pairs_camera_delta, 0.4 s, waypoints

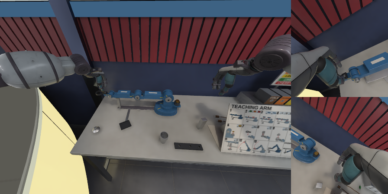R 411 -43 544, 0 78 63, 7 -63 77, 37, tips 21 29 153, 30 86 154, 5 87 154. L -327 -80 752, 5 76 64, 5 64 -77, 35, tips 21 -30 153, 30 -86 155, 6 -85 154. Base. Head 3 39. Camera 1482, 0 -78 -63

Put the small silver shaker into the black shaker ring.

R: position x=+1 y=+0 z=+1 grip=+1 thumb thumb_x=+0 thumb_y=+0 thumb_z=+0 index index_x=+0 index_y=+0 index_z=+0 middle middle_x=+0 middle_y=+0 middle_z=+0 | L: position x=+1 y=+0 z=+0 grip=+1 thumb thumb_x=+0 thumb_y=+0 thumb_z=+0 index index_x=+0 index_y=-1 index_z=+0 middle middle_x=+0 middle_y=+0 middle_z=+0 | base forward=-5 left=-22 turn_left=+0.9
